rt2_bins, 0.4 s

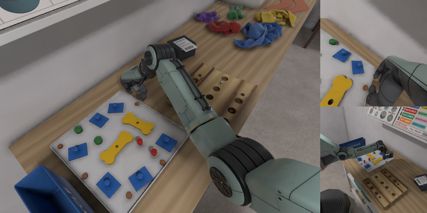R 787 -145 58, 0 0 -100, 99 11 0, 12, tips 22 34 129, 23 78 131, 8 53 90, -13 49 79. Base. Camera 362 101 573, 47 -42 -78, -69 -72 -3

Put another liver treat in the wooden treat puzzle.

0 128 127 114 128 128 128 228 128 128 128 128 128 128 128 128 128 128 128 128 128 128 128
